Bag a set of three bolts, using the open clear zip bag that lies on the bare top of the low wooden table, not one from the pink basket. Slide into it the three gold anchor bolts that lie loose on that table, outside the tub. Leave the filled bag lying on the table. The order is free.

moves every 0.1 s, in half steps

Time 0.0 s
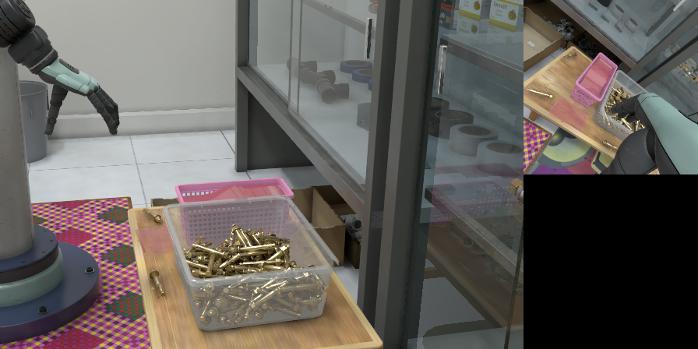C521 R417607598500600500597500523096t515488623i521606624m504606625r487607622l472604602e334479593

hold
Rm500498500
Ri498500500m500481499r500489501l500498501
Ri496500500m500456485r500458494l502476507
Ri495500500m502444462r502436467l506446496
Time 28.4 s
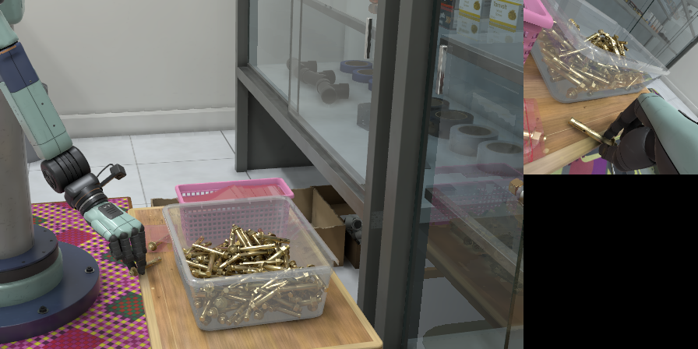C521 R443673582523596488576474440000t515537625i516558627m506543574r490540566l478540559e370543603

Rt502518492i504480490
Rt502518493i503481492m500500497r500500497l501500497
Ri503481492m500500497r500500497
Rm500500497r500500497l500500498
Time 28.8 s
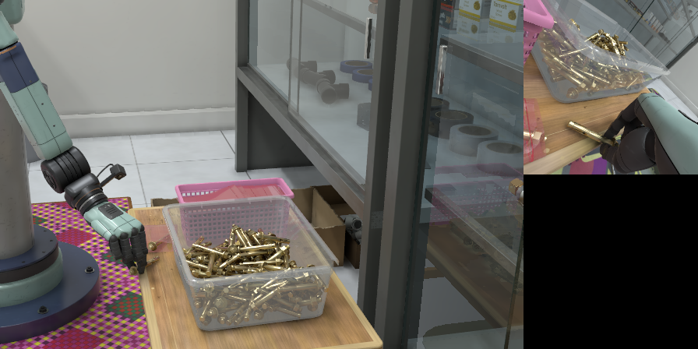C521 R443673582523596488576474440000t514538624i516557625m507544570r490540562l479540556e370543603

Rt503518494m500500497r500500497l500500498
hold
Rm500500497r500501497l500501498
R500500500498500500500
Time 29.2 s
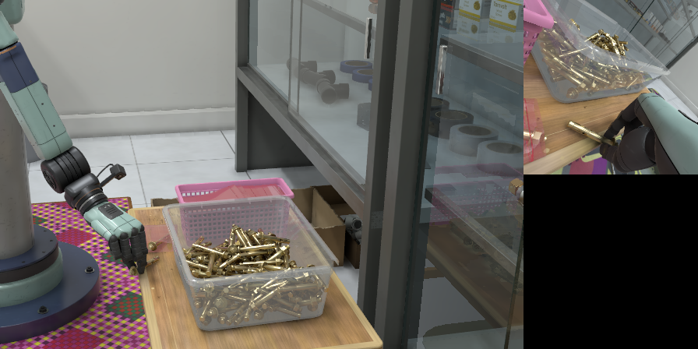C521 R443673582523596488576474440000t514538624i516557625m507544567r490540559l479540554e370543603

R502496502494500503500m500500497r500501498l500501498
R504492501491500505500
R506488503491498507500m500500497r499501498l500501498
R508488503491490505500
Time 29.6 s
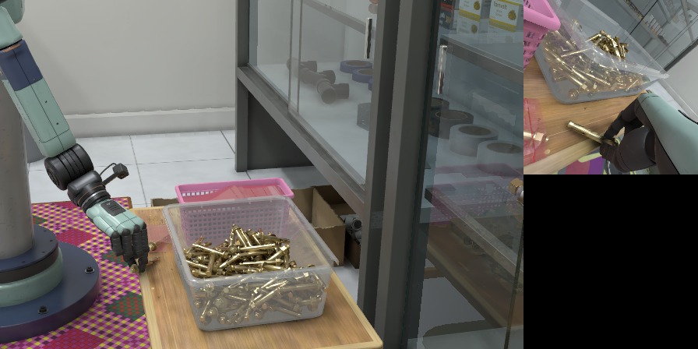C521 R444671582521596484577474442000t514538624i516557625m507544564r490541557l478541552e372542603

R513492506493480505500
R517496510494470503500t504518493m500501499r500502499
R520496511496462503500
R515496508499458504500
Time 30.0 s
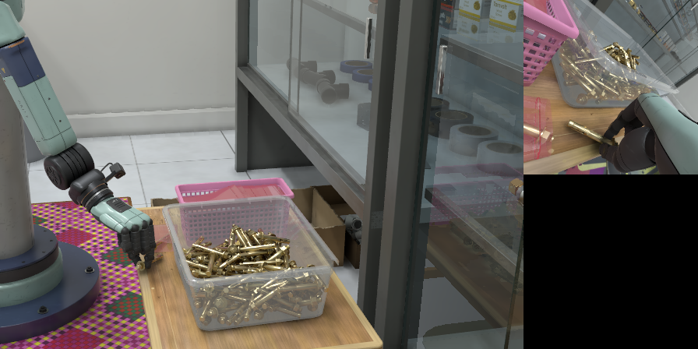C521 R447671584522596484586473456000t515538624i516557625m507545563r490543556l478542551e374540602

R509496505499456506500
R503498504499454508500
R498498502499452508500
R498500502501450510500
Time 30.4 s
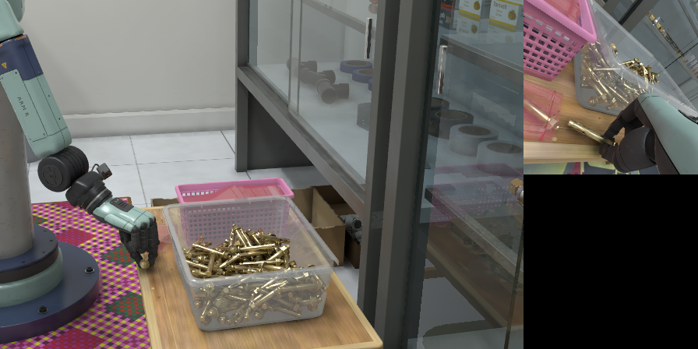C521 R447670585521597489595477480000t515538624i516557625m507545563r490543556l478542551e374538602

R498500502501450510500
R498500502501458510500
R498498502
hold
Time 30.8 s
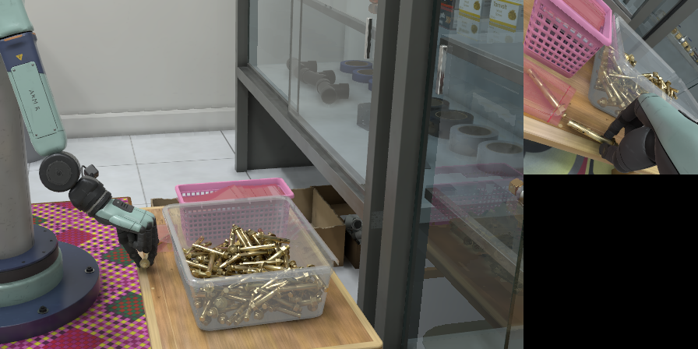C521 R447670585518598494598482501000t515538624i516557625m507545563r490543556l478542551e381536603

hold
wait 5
R500502502
hold
hold
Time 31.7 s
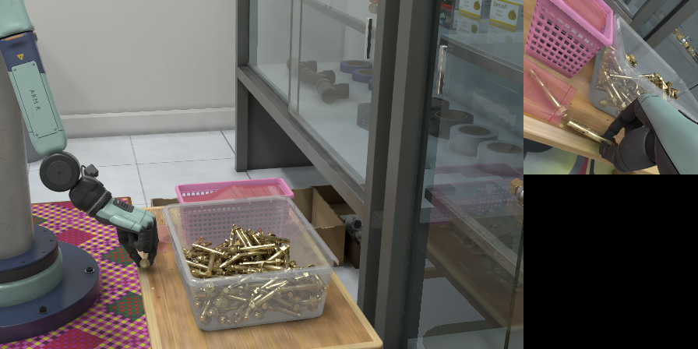C521 R447670585518598494598482502000t515538624i516557625m507545563r490543556l478542551e381536604

hold
R497500506498506498500
R496500513498512498500
R495500521499518496500e456506486
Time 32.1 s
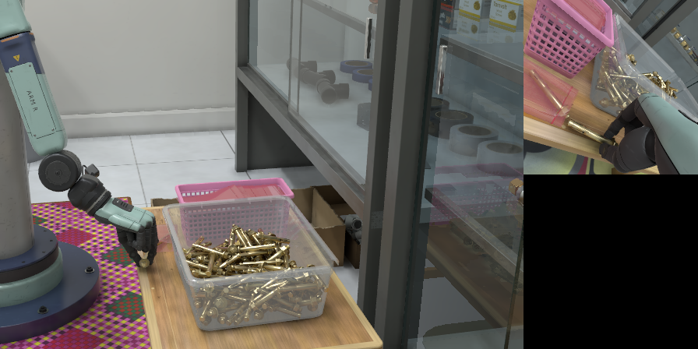C521 R447670586518598493598481498000t515538624i516557625m507545563r490543556l478542551e380536603

R497500525499520496500
R497500525501520492500
R499500524499518490500
R499500524498516486500
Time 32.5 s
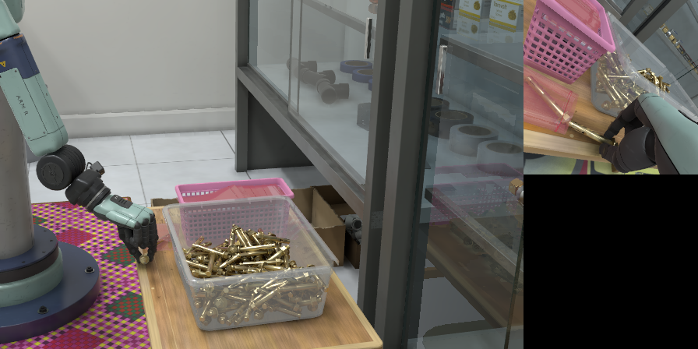C521 R446670590522597490597477487000t515538624i516557625m507545563r490543556l478542551e373538601

R501500524498514486500
R498500516
hold
R500500502500502498500
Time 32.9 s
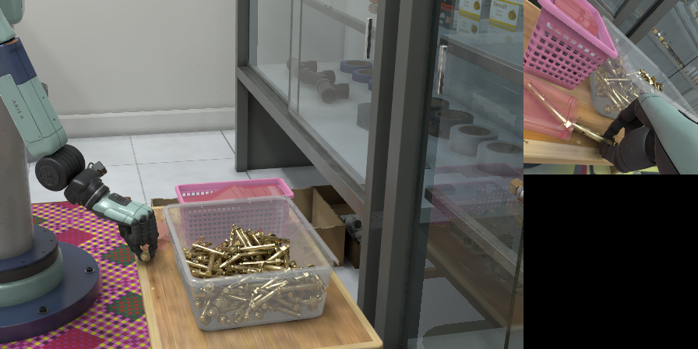C521 R446670593526596488594472483000t515538624i516557625m507545563r490543556l478542551e370541601

Rt504519493i503482493
hold
hold
hold
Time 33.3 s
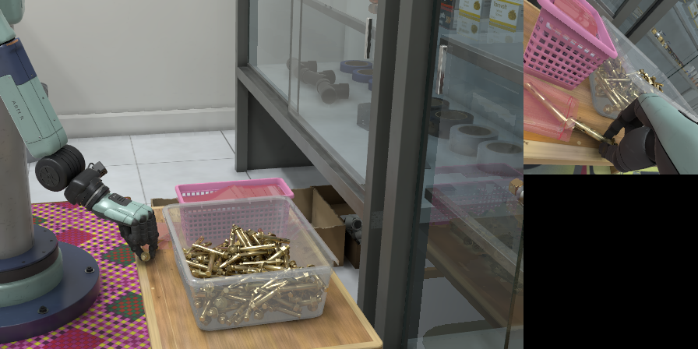C521 R447670593526596488594472482000t516538624i516557626m507545563r490543556l478542551e369541601

hold
hold
R504500501499508492500
R507502505498514482500
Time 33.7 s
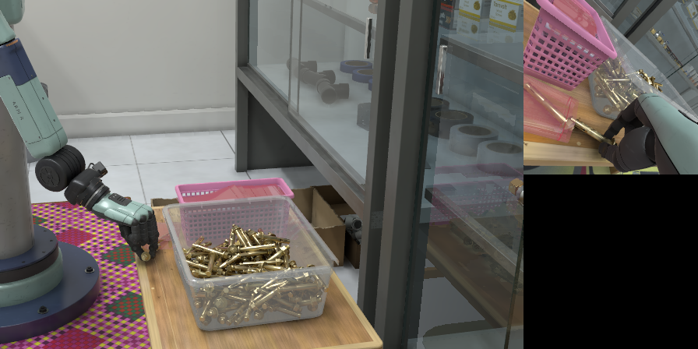C521 R447670593528595487593470481000t516538624i516557626m507545563r490543556l478542551e369541601

R509504509497516478500e492534515
R508502513497514480500e504528516
R508502517e518514512
R507500521499506494500e521504509
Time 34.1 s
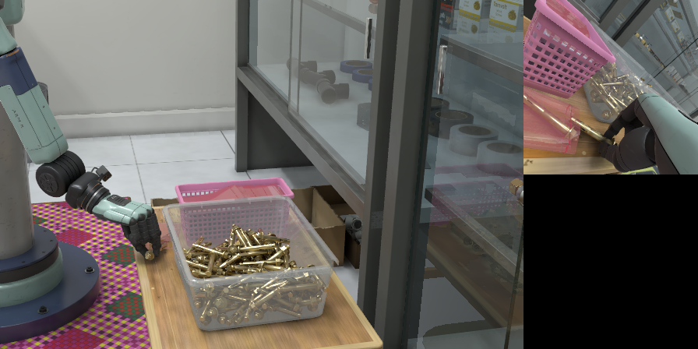C521 R449671595536592484588461475000t516538624i516557626m507545563r490543556l478542551e369546604

R507502525500502500500t502518493e527496506
R508502527503502504500e531490504
R507502525503502508500
R507502523503502510500t502514495i503486495
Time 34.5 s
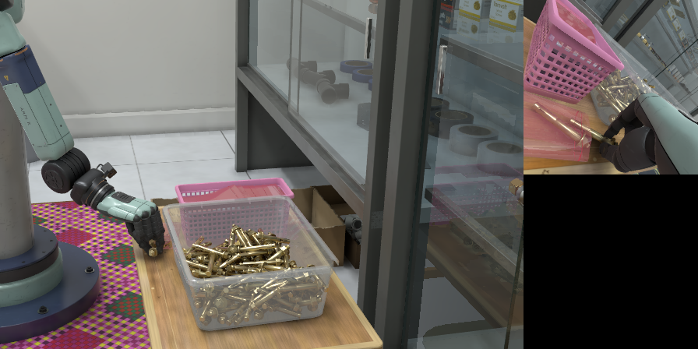C521 R450671599534593484589463473000t515538624i516557626m507545563r490543556l478542551e373545604

R506502517503500508500t501504499i501495499
Rt501499500i500501500
Rt501496500i499503499
Rt501494500i499504499
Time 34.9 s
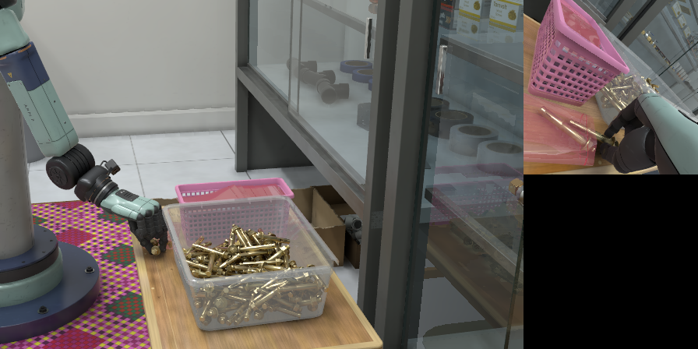C521 R450671601532594485590465473000t515537624i516561626m507545563r490543556l478542551e375543604

Rt501493500m500499505r500498504l501498502
Rt501492501m500499504r500499504l500499503
Rt501492501m500499508r500498507l501498506
Rt500492502i500499500r500499505
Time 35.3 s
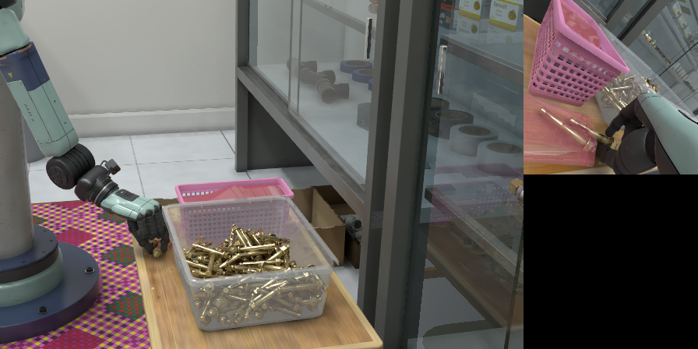C521 R450671601532594485590465473004t515534623i515563626m507543569r490541561l479540555e375543604

Rt500492502i500499500r500500504l500499502
Rt500491502m499500502r500500502l500500502
Rt500491502m499500502r500500502
Rt500491502m500500502r500500502
Rt500490503m500500502r500500502l500500502
hold
R496496499502502500500
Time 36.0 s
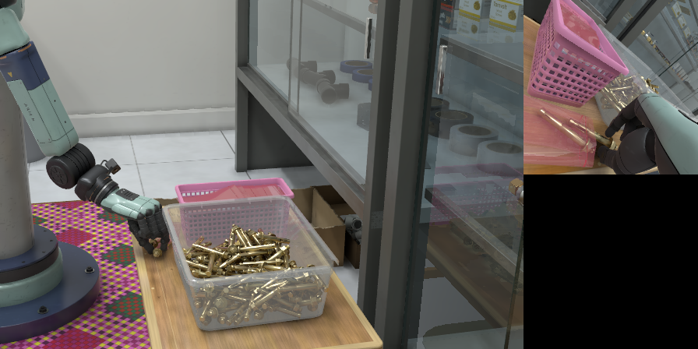C521 R451671601532594486590465473005t515533624i515562626m506543574r490541566l478539559e375543604

R489482495506504497500t500490502l501500500
R481474482519510493500t500502501i501495500
R474474459537520487500t500508499
R478488442550526481500t500512499i501494500
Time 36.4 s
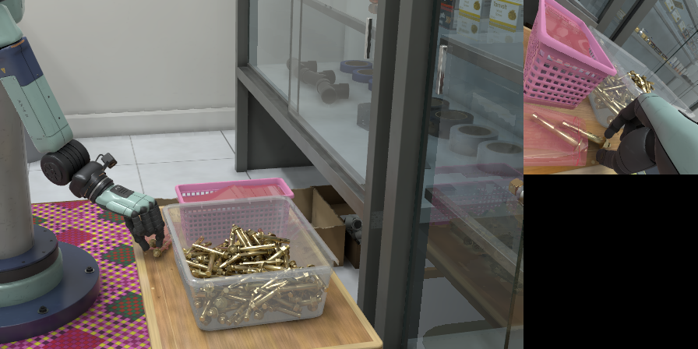C521 R448667599534594492587465466005t515532626i516559626m506543574r490541566l479539559e371540602

R489504435554528479500t500509499i500494500
R503518447546522482500t500506499i500495500
R510530468529514490500t499506500i500494500e513536522
R511528490t500505498i501494498e531526522
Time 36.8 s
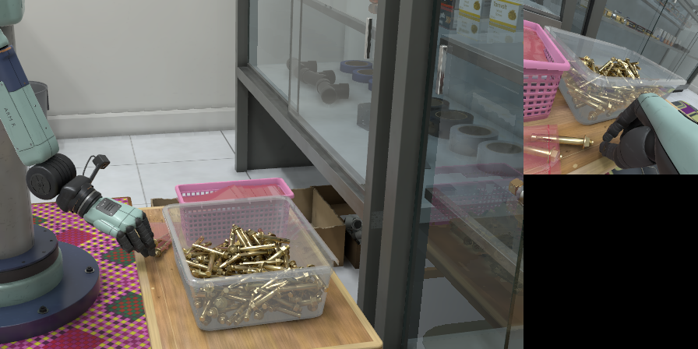C521 R448669590544589511578469446000t515540625i516554626m506543574r490541566l479539559e367545603

R510520511t501512496i502488496m500500498r500500497l500500498e528514516
R509508521i502489496m500500497
R508504529t500503500i500499500m500500497r500500497l500500497
R509504533t500502500i500501501r500500498
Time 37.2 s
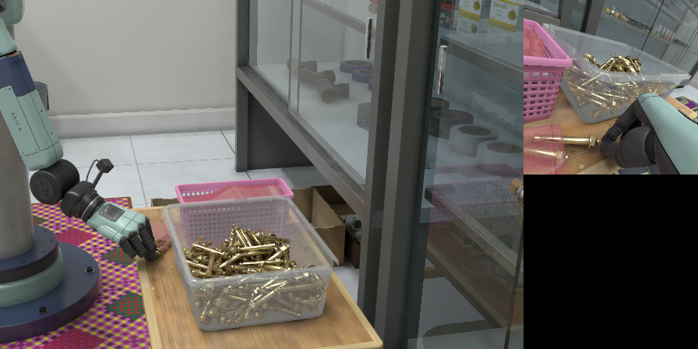C521 R449671592544589512577469444000t514541625i517550625m506543571r490541563l479539557e370546604

R509504535m500500501r500500501l500500501
R507504535t501507498i501493498r500500501l500500501
R507504535t502512495i502487495m500500499r500500499l500501500
R506504531t503516493i503483493m500500497r500500497l500500498
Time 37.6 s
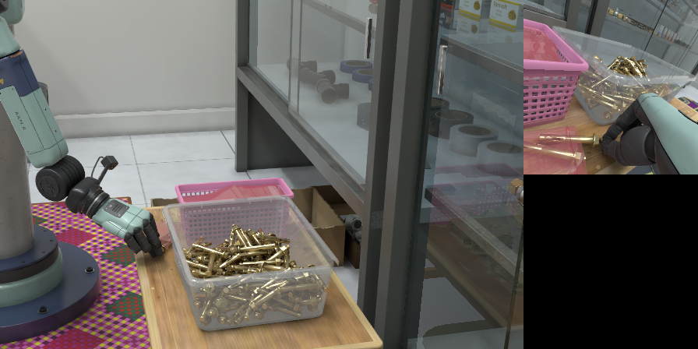C521 R451671598544589512577469444000t514543624i516552626m506543572r490541564l479540557e371546605

R506502529l501501498e511502505
R506502527t503519492i504479491m500500497r500500497l501501498e513500504
R505500525t503519493m500500497r500500497l501501498e513500504
R505500524m500500497l500500498e508500503
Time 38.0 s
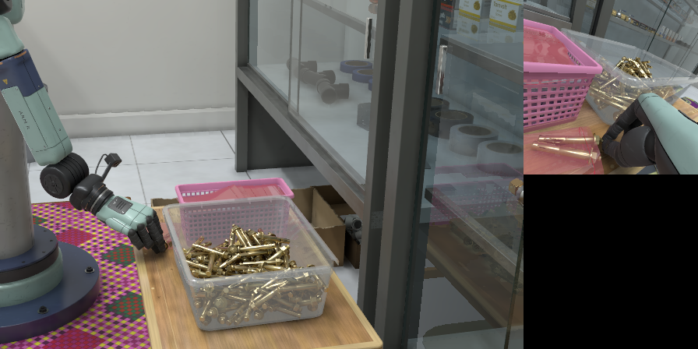C521 R452671602544589512577469444000t513544624i516552626m506543568r490541560l479541555e372547605

R503500524m500500497r500501497l500500498e506500503
R503502520t504515494i503482493l500500498e506502503
Rt504514495i503483494m500501498l500501498
Rt503513495i502485494m500501499r499501499
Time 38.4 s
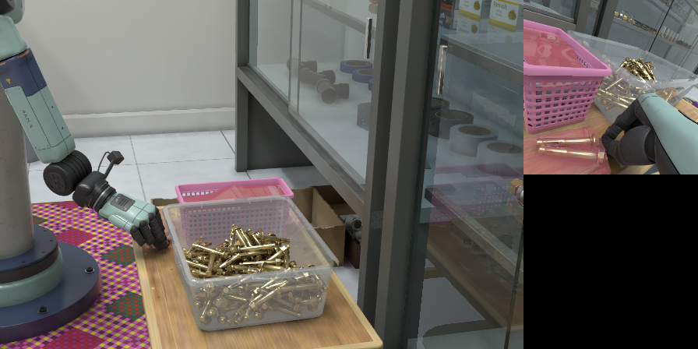C521 R452671605544589512577469444000t513544624i519552626m506544565r490541557l479541552e373546606

Rt503509497i500489496m500501500r499501500l500500501
Rt503520493i502479491m500501500l501500500
Rt504520493m500501499r500501500l500500499
Rr500501499
